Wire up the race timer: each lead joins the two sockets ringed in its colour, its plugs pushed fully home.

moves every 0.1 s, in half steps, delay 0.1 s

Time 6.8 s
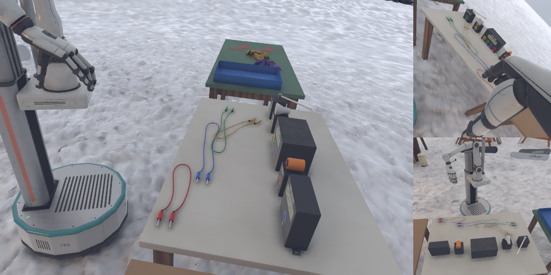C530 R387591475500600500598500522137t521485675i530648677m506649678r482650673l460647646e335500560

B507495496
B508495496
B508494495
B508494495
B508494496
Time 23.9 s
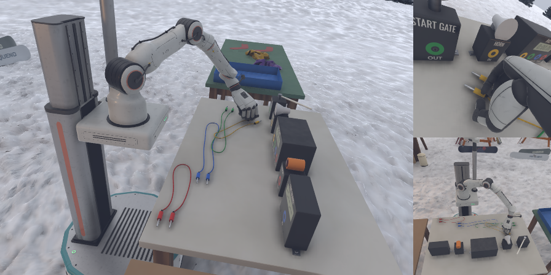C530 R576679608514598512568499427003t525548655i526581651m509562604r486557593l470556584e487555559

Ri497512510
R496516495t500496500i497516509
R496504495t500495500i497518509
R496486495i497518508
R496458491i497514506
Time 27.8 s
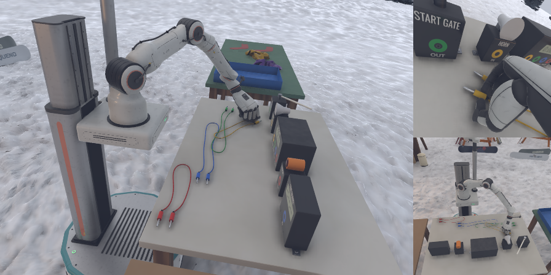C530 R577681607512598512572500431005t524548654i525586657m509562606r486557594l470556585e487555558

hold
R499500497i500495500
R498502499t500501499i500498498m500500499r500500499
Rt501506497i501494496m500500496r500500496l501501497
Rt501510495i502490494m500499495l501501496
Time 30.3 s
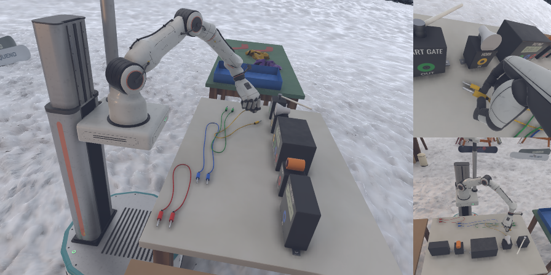C530 R576663605509598518557509418000t525552654i526581656m509564589r485561579l469560572e485544553

R477484457521546512500
R479504453522546510500
R482518451524548507500
R491528456523546504500
R503532463521542503500
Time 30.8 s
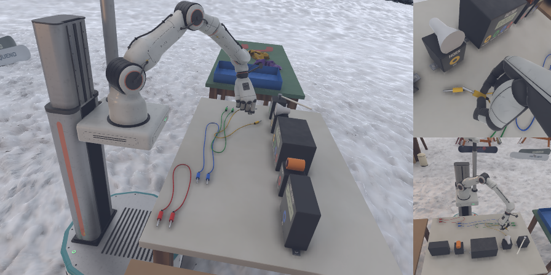C530 R571660595513593534515532406000t525552654i526581656m509564589r485561579l469560572e486537545

R511536472518538501500
R516534479516532500500
R522532485512522500500
R528528488505510499500
R518520492503504499500
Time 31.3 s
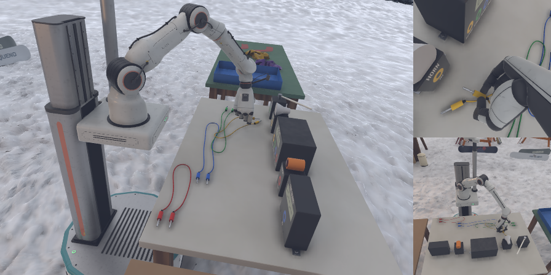C530 R576670588525587543484547413000t525552654i526581656m509564589r485561579l469560572e492540541

hold
hold
R498496499
hold
R507494500499500502500
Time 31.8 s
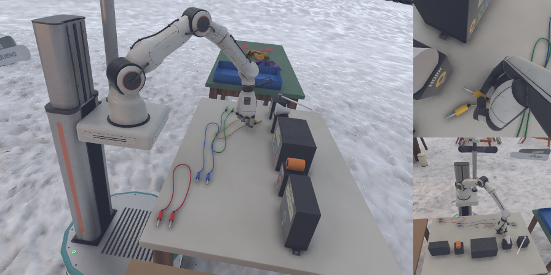C530 R579673588526586543483548414000t525552654i526581656m509564589r485561579l469560572e494542541

R522488499500500504500
R530490496
R534496494
R531498495
R529498494
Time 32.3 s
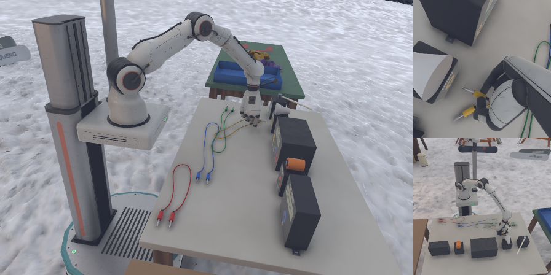C530 R585671587524587543482547414000t525552654i526581656m509564589r485561579l469560572e497547541

R525496493
R519498495
R514498496
R509498496
R506496497
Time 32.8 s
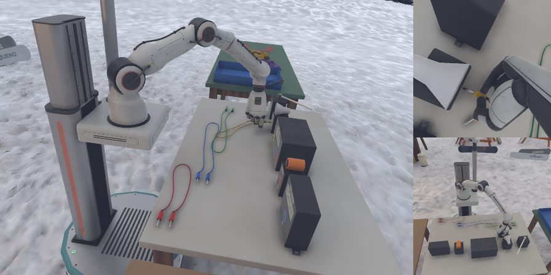C530 R592671586524587543482547414000t525552654i526581656m509564589r485561579l469560572e500551540

R505496499
R505496499
R504498498
hold
hold
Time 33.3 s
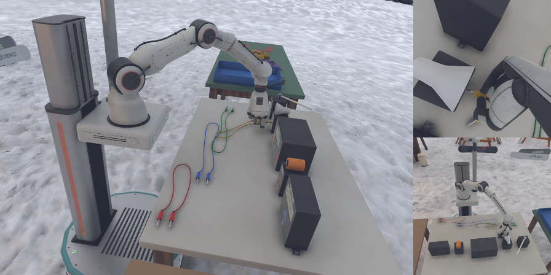C530 R594671586524587543482547414000t525552654i526581656m509564589r485561579l469560572e501553540

Rt501512495i502488494
R504496498t502521489i504480488m500500502r500500501l501499501
R509498496t504530482i506472481
R516498496m500500501
R521496496t505529483i506471481m500500499r500501499
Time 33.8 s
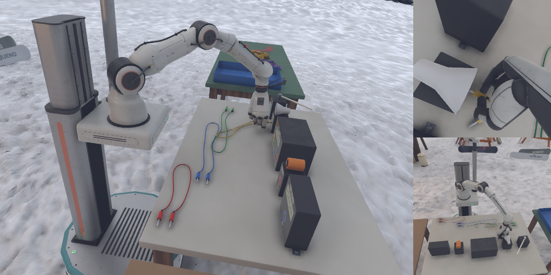C530 R595672586524587543481547414000t524554653i527581656m509564591r486560580l469559573e502554540

R526494494i506471481l500501499
R525496493
R526496494t506529483
R524496495
R522496494
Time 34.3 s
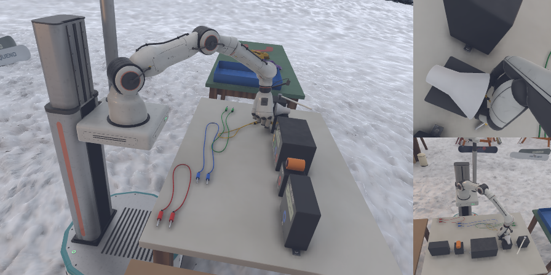C530 R600672585524587543481547414000t522554653i526581656m509564589r486561579l468560572e504559540

R525496493
R525496493
R522496494501500498500
R519494495
R517494494499498497500
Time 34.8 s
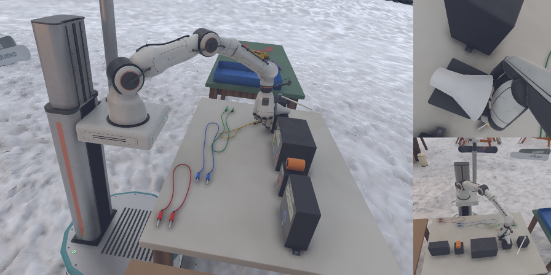C530 R601671585525587542480547414000t519554653i526581656m509564589r486561579l468560572e505561540

hold
hold
R516494493t510526485i506473483m500500499
R510494494t509522488i505477486r500501499
R503494495t508518491i504480489m500501498r500501498l500500499
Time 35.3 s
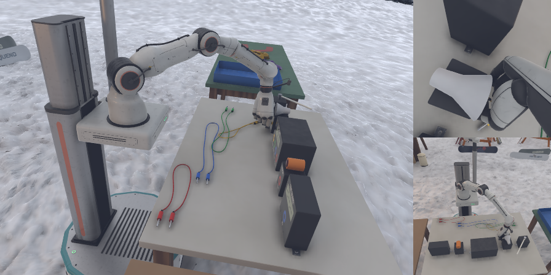C530 R601671585525587542480547414000t519554653i526581656m509564589r486561579l468560572e505560540

R498494496t507514493i503484491
R494494499t506511495i502488494
R495496497t506510496i502489495m500500501r499500500
Rt505509496i502490495l501500501
R497496498t505508496i502491495r500500501
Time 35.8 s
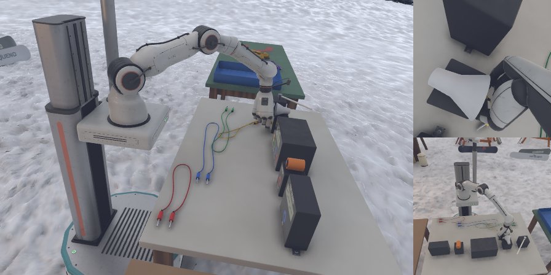C530 R601671585525587542481547414000t521553654i526581657m509565588r485562578l468560571e504558539

Rt504508496
Rt504507497i502492496
R496498500i501492496
hold
hold
Rt502507497i501493497
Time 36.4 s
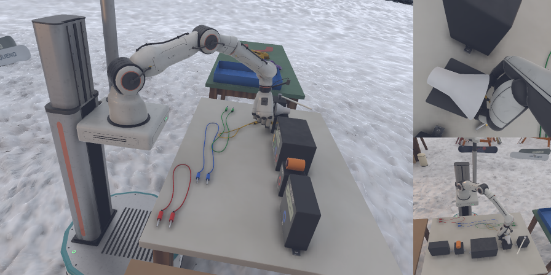C530 R600671585525587542481547414000t523552654i526580657m509565588r486562579l468560572e504558540

Rt501503499i501497499
R498498499t500499500i501500500
Ri500501500
Rt500498500i499502500
R498498499t500498500i499502500
Rt500496500i499504500
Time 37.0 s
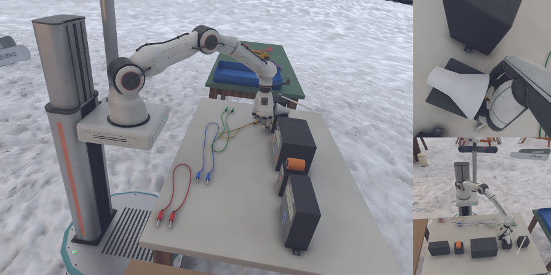C530 R600671585525587542481547414002t523551654i526582657m509565588r486562579l468560572e504558540

R497492498t501494500i500507499m500498507r500497506l501498505
R492476498t501496500i499505499m500499508r500498505l501496507
R484458500i500502500m500499508r500497509l502496506
R466448503497496501500m499500508r500499506l501499506
R453450505492486502500t501498500i500502500m499499508r500501505l501500505
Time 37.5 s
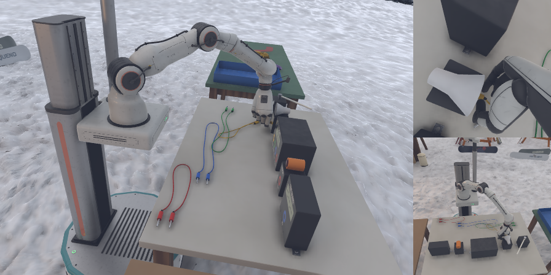C530 R599667585525587542481547414010t524545654i525589656m509563596r486559585l469556578e502554539

R455462506485470503500m500500503r500500503
R463478504477458500500m500500503r500500503l500500503
R466490506473452498500m500500502
R467498509474450497500r500499502
R471508511473450494500m500500502
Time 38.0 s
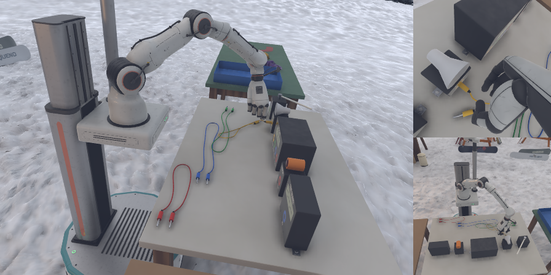C530 R586659587513594532513531406013t525543654i525591656m509562604r486559592l469556584e493542542

R472516512474452492500i500499500m500500501r500499501
R480522511475454491500
R487524511479456488500
R490526510484462488500
R492526509488470489500
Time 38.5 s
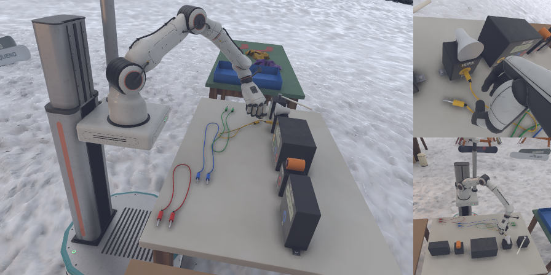C530 R581664589509598517552510415012t525543654i525591656m509562605r486557594l469556585e489541547

R494532510491480492500
R497532510496488495500
hold
R498502499
hold
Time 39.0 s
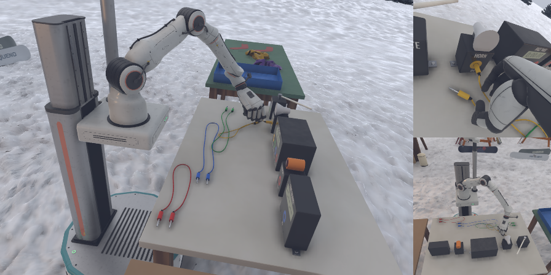C530 R581672591512599512567500425012t525543654i525591656m509562605r486557594l469556585e488543550

hold
hold
R508500507t500505500i500495500
R519506515
R523516520498500499500
R521524519t500500499i500498499l501500499
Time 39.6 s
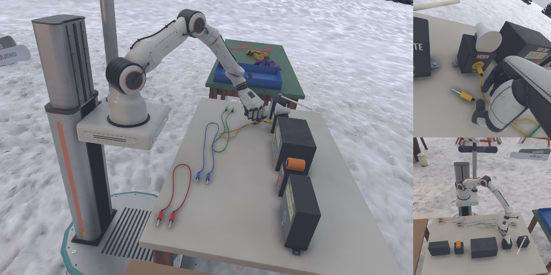C530 R583673593513599512567500425006t525547654i525587657m509562605r486557594l469556585e490548551

R517528514t500499500i500499500l501500500
R512532511t500498500i500499500
R511538509t500502499i500497499m500500497r500500498l500500498
R510538503t500506498i501494498m500500495r500500496l500500496
R510532499t501507498r500500496l501501496
